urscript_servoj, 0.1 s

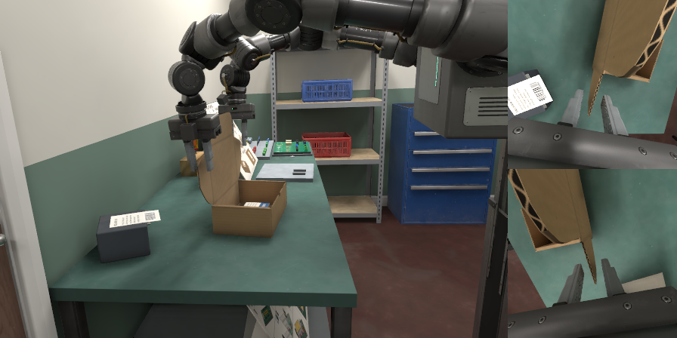R joints 107 9 -129 61 -58 38 -122, 654 -158 195, -4 14 -99, 100 1 -4, 30. L joints 106 8 -129 59 -59 39 -125, 657 155 195, -4 -14 -99, -100 3 4, 30. Torso joints 810. Base. Camera 329 951 396, 24 -94 -24, -97 -23 -4
servoj([1.8621, 0.1539, -2.2554, 1.0698, -1.0108, 0.6639, -2.1377]) # right
rq_move(186) # right
servoj([1.8517, 0.1355, -2.2482, 1.0331, -1.0351, 0.6724, -2.1823]) # left
rq_move(185) # left
set_torso([0.810])
set_base([0.000, 0.000, 0.0000])

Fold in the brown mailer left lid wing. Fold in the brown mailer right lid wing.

servoj([1.8601, 0.1497, -2.2596, 1.0597, -1.0108, 0.6714, -2.1416]) # right
rq_move(228) # right
servoj([1.8503, 0.1304, -2.2513, 1.0257, -1.0361, 0.6781, -2.1839]) # left
rq_move(227) # left
